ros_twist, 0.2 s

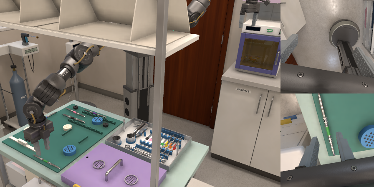R 365 -809 73, 0 0 -100, -43 90 0, 35. L 399 412 484, 0 0 -100, 0 -100 0, 110. Base. Camera 1314 -957 760, -75 50 -43, 55 83 1

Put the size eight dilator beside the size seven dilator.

right_twist: {linear: {x: 0.007, y: 0.003, z: -0.025}, angular: {x: 0.00, y: 0.00, z: 0.00}}
right_gripper: {position: 0.021}
left_twist: {linear: {x: 0.000, y: 0.000, z: 0.000}, angular: {x: 0.00, y: 0.00, z: 0.00}}
left_gripper: {position: 0.110}
cmd_vel: {linear: {x: 0.000, y: 0.000}, angular: {z: 0.00}}
